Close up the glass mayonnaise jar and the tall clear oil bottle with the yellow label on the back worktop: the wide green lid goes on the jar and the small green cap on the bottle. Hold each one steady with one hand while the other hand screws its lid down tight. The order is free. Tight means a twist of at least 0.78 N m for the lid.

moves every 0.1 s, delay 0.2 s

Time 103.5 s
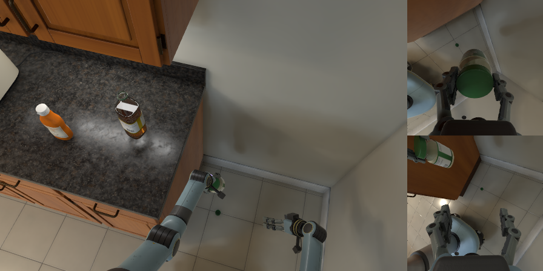C562 R578838325459582540591533526094e576770229 L511848366525594523568466565069e469756288

R500520500e500521501 L499518500e500523498
R500520500e500521501 L499517500e500524497
R500520499e500521500 L500518500e500524497
R500519499e500522500 L500517500e500524497
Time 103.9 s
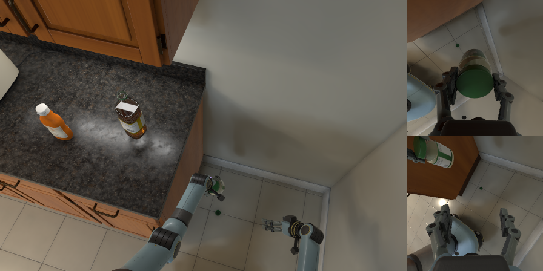C562 R578847325459582540591533526094e576778229 L511857366525594523568466565069e469765288

R500519499e500522500 L500517499e500525497
R499518499499500500500e500522500 L500516499e500525496
R499519499e500522500 L500518499e500525497
R500521500e500522500 L500518500e500524498
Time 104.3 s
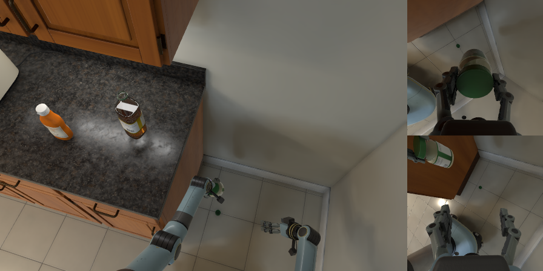C562 R578856325459582540591533526094e576787229 L511865365525594523568466565069e469774287

R500520500e501522499 L499517500e500525497
R500518500e501522499 L500516500e500525497
R500519499e501522499 L500518500e500524498
R500520499e501522499 L500518499e500524497
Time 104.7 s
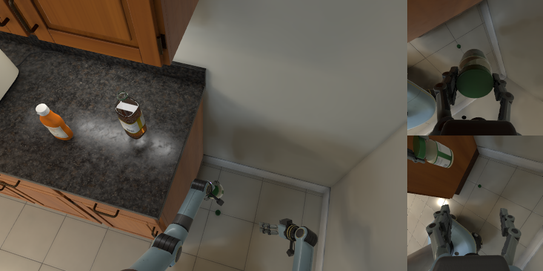C562 R577864325459582539591533526094e576796229 L511873365525594523568466565069e468784286

R500520500e501522499 L500517500e500524497
R500519500e501522499 L500516500e500525497
R500520499e501522499 L500518499e500525497
R500519500e501522499 L500517500e500525497
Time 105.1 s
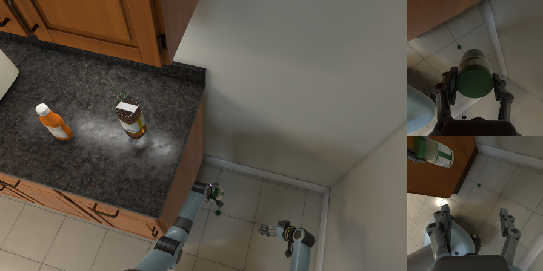C562 R577872325459582539591533526094e576804229 L511882365525594523568466565069e468794286

R500518500e501522499 L500516500e500525497
R500517500e501522498 L500515500e500526496
R500515500e501523497 L500512500e500527494
R500511500501500500500e501519498 L500509500e500522495
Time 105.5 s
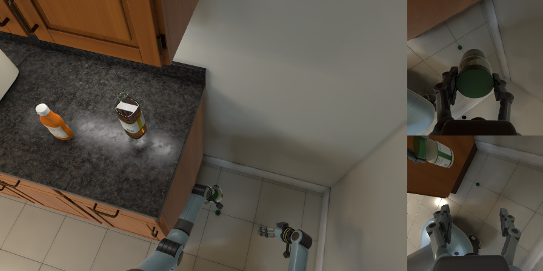C562 R578880325459582539591533526094e576813228 L511890366525594523568466565069e469803285

R500507500e501512498 L500505500e500513498
R500503500e500505500 L500501500e500505500
Re500502500 Le500502500
hold
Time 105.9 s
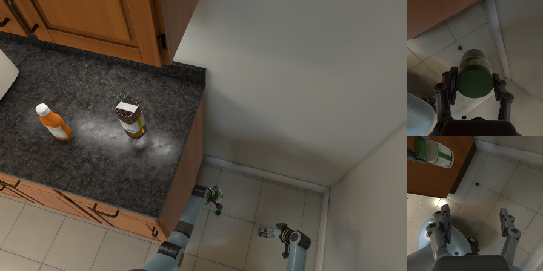C562 R578884325459582540591533526094e577821228 L511894366525594523568466565069e469812284

hold
hold
hold
L500497500
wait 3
L500498499
R500503499e500504500 L500501499e500506498
R500508499e500509500 L499506499e500511498
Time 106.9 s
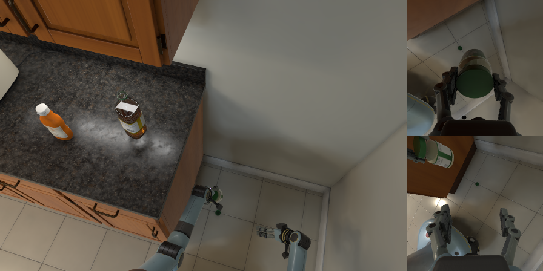C562 R578885325459582540591533526094e577821228 L511894366525594523568466565069e469812284

R500513499e500514499 L499511499e500517497
R499516499e500518500 L499515499e500521497
R499521499e500521500 L500519499e500523498
R500525499e500522501 L500522499e501524499
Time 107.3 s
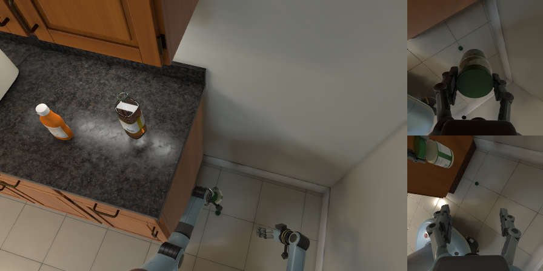C562 R578889325459582540591533526094e577824228 L511898366525594523568466565069e468815284

R500525499500500500500e501522501 L500522500e501524500
R500523499e501522501 L500522499e501524499
R500521499e501522500 L500519499e501524498
R500519500500500500500e501522500 L500517499500500500500e501524497
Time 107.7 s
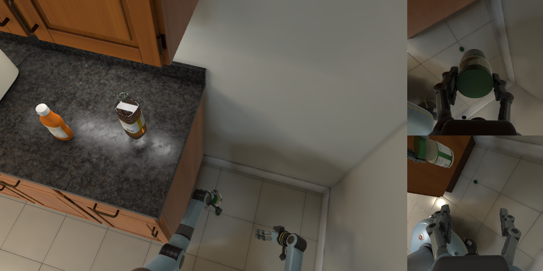C562 R577899324459582540591533526094e577833228 L511909365525594523568466565069e469825284

R500520499e501522500 L499517499e500525498
R500520499e501522500 L500517500e500525497
R499521499e500522499 L500519499e500525497
R499520500e500522500 L500518500e500525497
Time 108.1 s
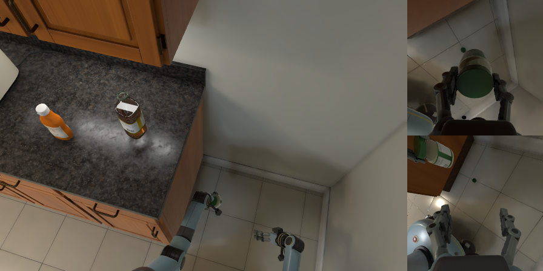C562 R577908324459582539591533526094e577842228 L510918365524594522568467565069e469834284

R500520500e501522500 L499518499e500525497
R500519499e501522499 L500517500e500525497
R500519499e501522499 L500517499e500525497
R500520499e501522499 L500518499e500525497
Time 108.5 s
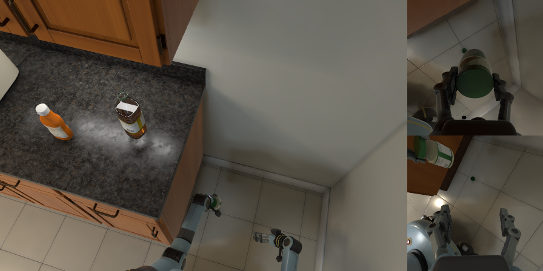C562 R577917324459582539591533526094e577851228 L510926365524594522568467565069e469844283

R500521500e501522500 L500519499e500525498
R500521499e501522500 L500519499e500525498
R500520500e501522500 L500518500e500525498
R500519500500500500500e501522500 L500516500e500525498
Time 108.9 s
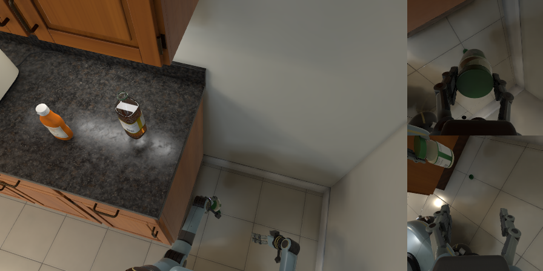C562 R577925324459582539591533526094e577860227 L511935365524594522568467565069e469854282

R499520500e501522500 L500518500e500525498
R499519499e501522499 L499517500e500525498
R500520499e501522499 L499518500e500525498
R500520500e501522500 L500517500e501525498
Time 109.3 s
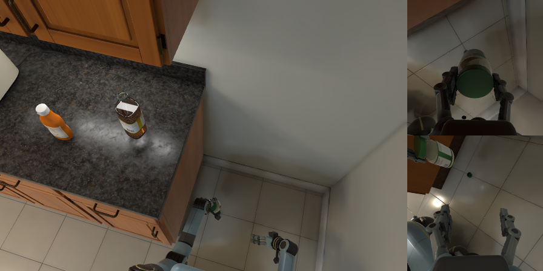C562 R577934324459582539591533526094e578869227 L511944365524594522568467565069e470864282

R500522500e501522500 L500519500e501525498
R500520500e501522500 L500518500e501525498
R500519500e501522499 L500517500e501524498
R500519501e501522500 L500516500e501524498
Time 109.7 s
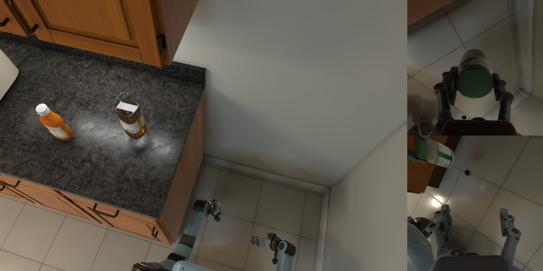C562 R577943324459582539591533526094e578878227 L510952365524594522568467565069e470874281

R500519501e501522500 L500517501e501524498
R500519501e501522500 L500517501e501524498
R500517500e502522499 L500514501501500499500e501524497
R500512501e502521498 L500510501e502523496
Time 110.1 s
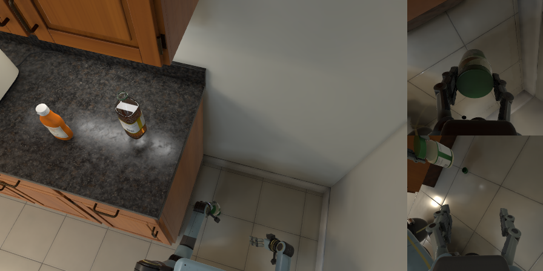C562 R577951324459582539591533526094e578887227 L511961365524594522568467565069e470884281

R500507501501500500500e502515498 L500505501e501516498
R500503502e501507500 L501500501e501507499
R500500501 L501496502502500499500
L500498500
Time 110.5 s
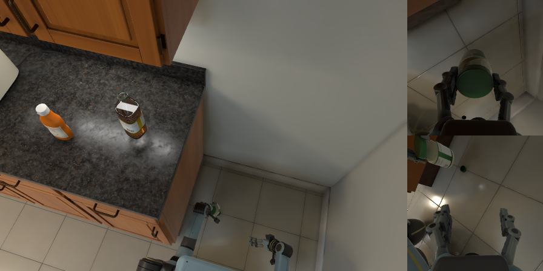C562 R578956325459582540591533526094e579895226 L511965366525594523568467565069e471893280

hold
hold
hold
hold
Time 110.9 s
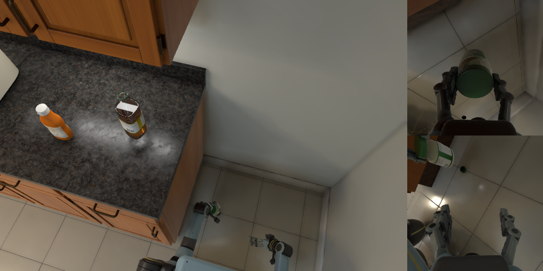C562 R578955325459582540591533526094e579895226 L511965366525594524568466565069e471893280

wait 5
L503499502
L507502504501500498500
L514505509501499497500
L519508512502499496500
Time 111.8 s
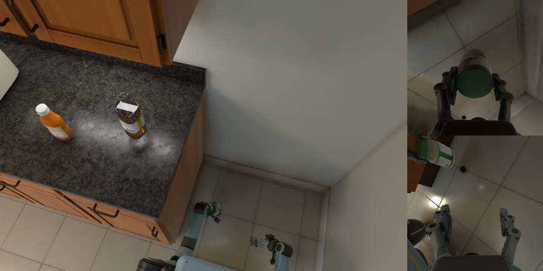C562 R577956325459582540591533526094e579895226 L512966366525594524568466565069e471893280

L523510515502499495500
L523512515502499494500
L523512516502499494500
L520512513503499495500
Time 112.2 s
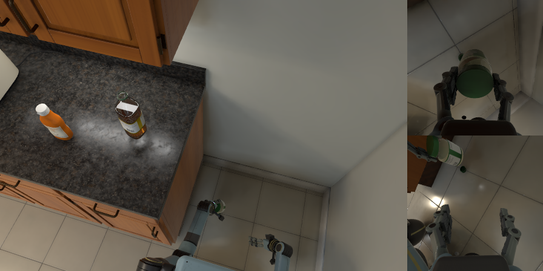C562 R578956325459582540591533526094e579895226 L520971371530592525565461565069e474891287

L514512509503499496500
L507512504503498496500
L501512500503499496500
L498511498503499496500
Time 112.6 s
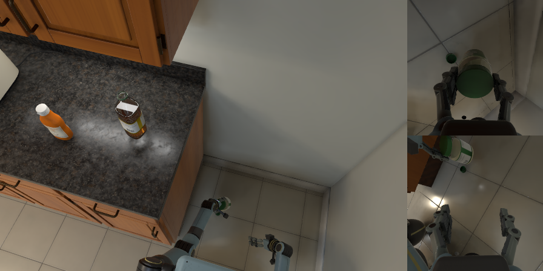C562 R577956325459582540591533526094e579895226 L527978376535589529561455565069e477887297

L498508498503499497500
L499504499
hold
L499498500
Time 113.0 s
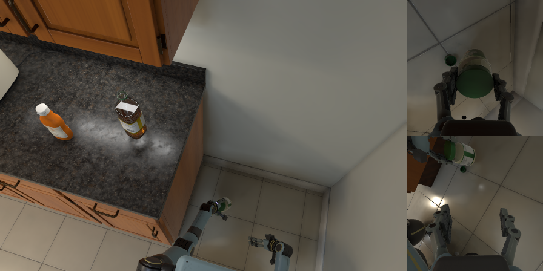C562 R577956325459582540591533526094e579895226 L527983376538587533558450564069e476886300

hold
hold
hold
hold
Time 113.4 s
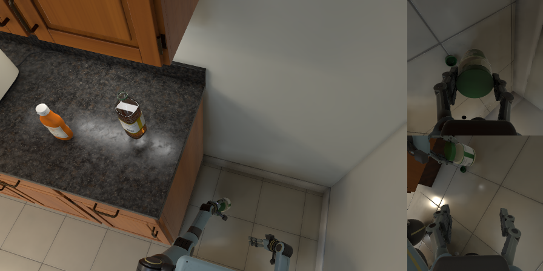C562 R577956325459582540591533526094e579895226 L526983376538587532558451564069e476886300

hold
L501497500
hold
hold
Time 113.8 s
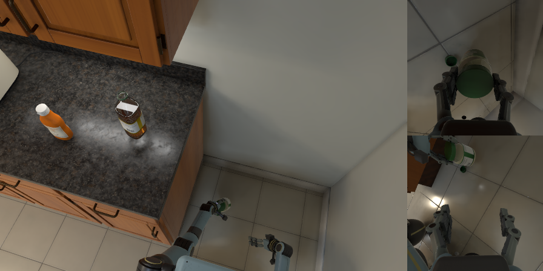C562 R577956325459582540591533526094e579895226 L526983376538587532558451564069e476886300

hold
L499498500
L499500500
L498504499502500499500
